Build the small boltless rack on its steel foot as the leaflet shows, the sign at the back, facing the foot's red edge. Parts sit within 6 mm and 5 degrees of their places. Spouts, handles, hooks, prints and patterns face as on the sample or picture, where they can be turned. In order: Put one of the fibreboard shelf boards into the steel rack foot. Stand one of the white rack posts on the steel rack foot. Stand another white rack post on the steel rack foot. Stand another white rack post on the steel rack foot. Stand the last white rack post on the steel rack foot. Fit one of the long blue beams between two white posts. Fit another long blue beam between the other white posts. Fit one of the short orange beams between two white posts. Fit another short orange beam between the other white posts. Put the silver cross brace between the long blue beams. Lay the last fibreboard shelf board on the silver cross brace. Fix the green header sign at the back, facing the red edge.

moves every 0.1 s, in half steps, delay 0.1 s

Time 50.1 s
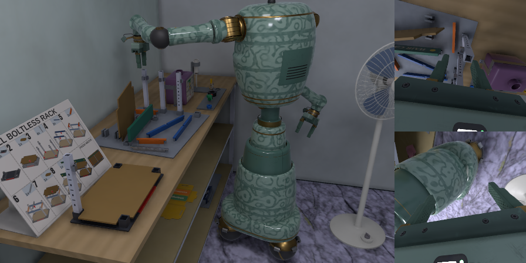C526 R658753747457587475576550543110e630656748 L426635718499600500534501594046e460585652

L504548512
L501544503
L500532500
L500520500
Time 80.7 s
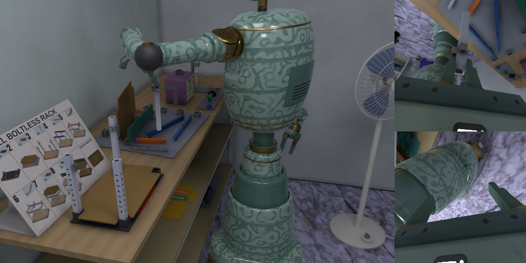C526 R621753691465587464561550561110e594656685 L457626608538592511476499597019e463579535

L504512394500532500500
L504512394500532500500e556530453
L507512393498532499500
L506514394498532499500
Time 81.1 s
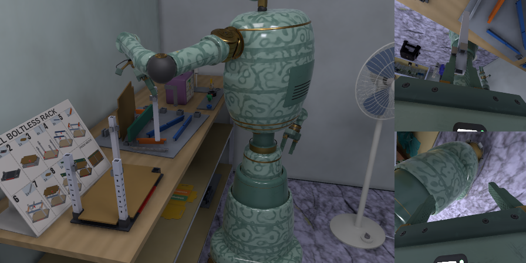C526 R621753691465587464561550561110e594656685 L458628586540592502499499600019e474586524

L505514390498530499500
L504514387498524499500e568460460
L504516389498518499500
L503516398497510501500
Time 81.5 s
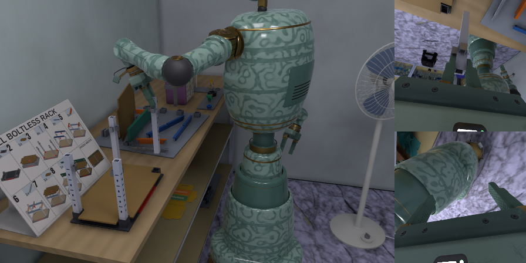C526 R621753691465587464561550561110e594656685 L459631563540592493519499598019e488584515

L503514423499506502500
L501510448
L500506475
hold
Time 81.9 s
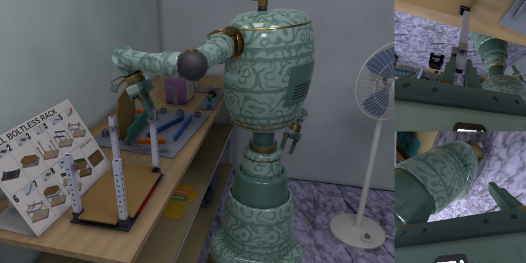C526 R621753691465587464561550561110e594656685 L460635547539592491524499597019e498579511

hold
hold
L500502500
L499506502498498499500
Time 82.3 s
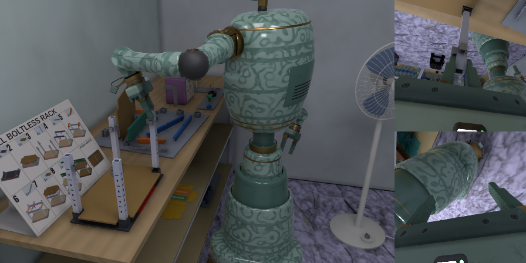C526 R621753691466587464561550561110e594656685 L460635546539592491524500597019e498579511

L499512502
L499516502
L500520500
L500522500
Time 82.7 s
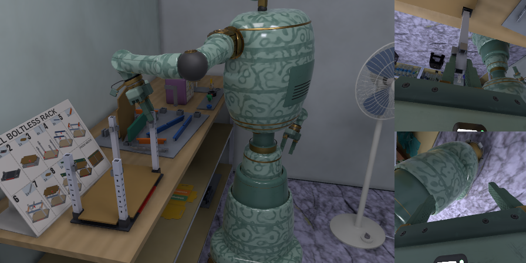C526 R621753691466587464561550561110e594656685 L460638546539591490523501597019e498579511

L500526500
L500528500e497516501
L500524500e500514500
L500518500e500508500
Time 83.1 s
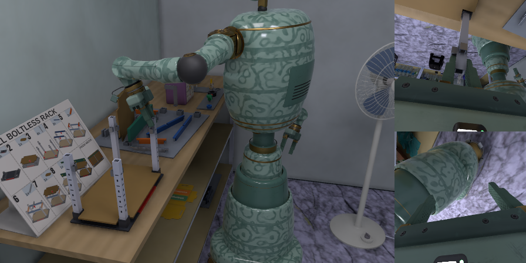C526 R621753691466587464561550561110e594656685 L460644546539591490523500597019e497582511

L502510501e503506499
hold
L501502498
hold
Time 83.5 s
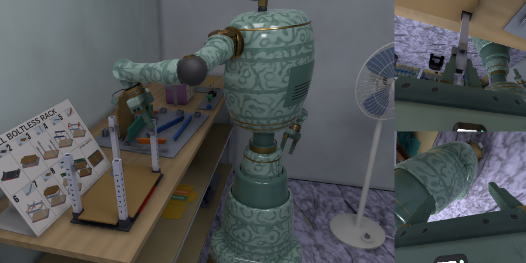C526 R621753691465587464561550561110e594656684 L460645546539592490523501597020e497583511

L501502498500500500511
hold
hold
hold
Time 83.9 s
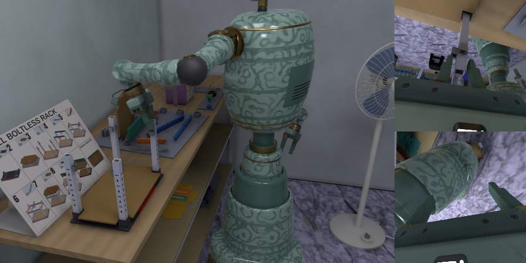C526 R621753691466587464561550561110e594656685 L460646546539591490523500597030e497583511

L499498502
L497492501
L493482502
L486464504
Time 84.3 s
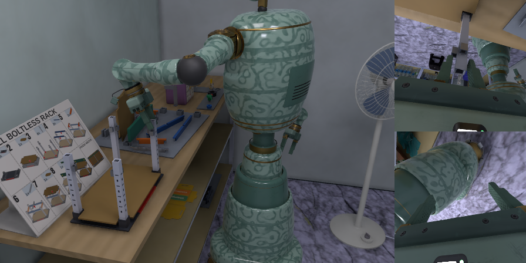C526 R621753691466587464561550561110e594656685 L459645546539592490523500597030e497583511

L479452512
L475458536499496502500
L474474563499492502500
L481498582498486506500e450526523
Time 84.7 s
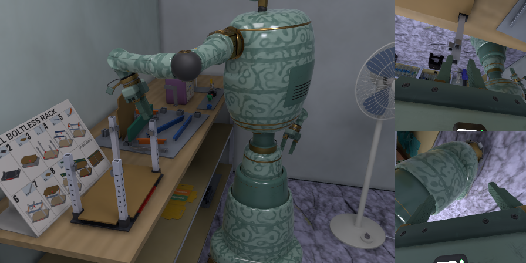C526 R621753691465587464561550561110e594656685 L455636551538592491521501598030e493580513

L486520590497478508500
L492532592497472509500
L495538591497470509500
L495540589496470511500
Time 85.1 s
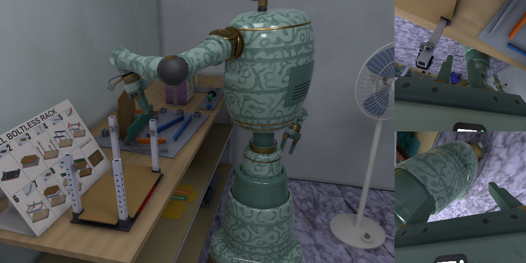C526 R621753691466587464561550561110e594656685 L452641570535594494505504600030e482585518

L496540587498470512500
L498542586498468512500
L501542585498468512500
L501542585498468512500
